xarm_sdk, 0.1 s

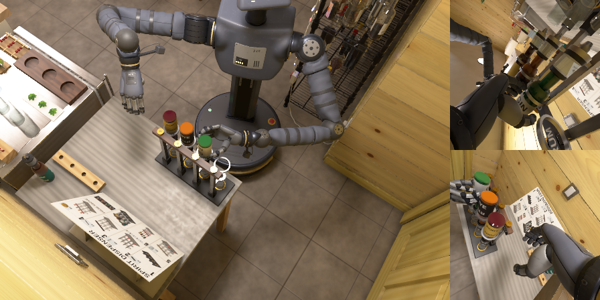R 440 -340 342, 0 0 -100, 97 25 0, 58, tips 15 10 124, 21 83 125, 4 83 125, -12 83 122, -28 86 109. L 531 -88 258, 79 -55 29, 56 83 3, 58, tips 15 -10 124, 21 -83 125, 4 -83 125, -12 -83 121, -27 -85 109. Base. Camera 1079 31 1463, -42 -4 -91, -19 98 4
right.set_servo_cartesian([440.2, -339.9, 342.4, 179.9, 0.0, 104.7])
right.set_gripper_position(516)
right.move_thumb(15.1, 10.1, 124.3)
right.move_index(20.9, 83.5, 125.4)
right.move_middle(4.0, 83.2, 125.5)
right.move_ring(-12.3, 83.4, 121.6)
right.move_little(-27.6, 85.5, 109.5)
left.set_servo_cartesian([530.6, -88.5, 257.8, 6.9, 73.2, -27.7])
left.set_gripper_position(515)
left.move_thumb(15.2, -10.3, 124.2)
left.move_index(20.9, -83.5, 125.4)
left.move_middle(3.9, -83.3, 125.5)
left.move_ring(-12.3, -83.4, 121.2)
left.move_little(-27.5, -85.5, 109.4)
base.move(0.0, 0.0, 0.0)

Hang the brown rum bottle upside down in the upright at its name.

right.set_servo_cartesian([440.6, -342.2, 341.4, 179.7, 0.2, 103.5])
right.set_gripper_position(513)
right.move_thumb(15.1, 9.5, 124.3)
right.move_index(20.9, 83.3, 125.4)
right.move_middle(4.0, 83.0, 125.5)
right.move_ring(-12.3, 83.0, 121.6)
left.set_servo_cartesian([528.2, -86.6, 257.8, 6.8, 73.2, -27.7])
left.set_gripper_position(513)
left.move_thumb(15.3, -10.4, 124.3)
left.move_middle(3.9, -84.1, 125.5)
left.move_ring(-12.2, -83.6, 121.2)
left.move_little(-27.4, -85.7, 109.4)
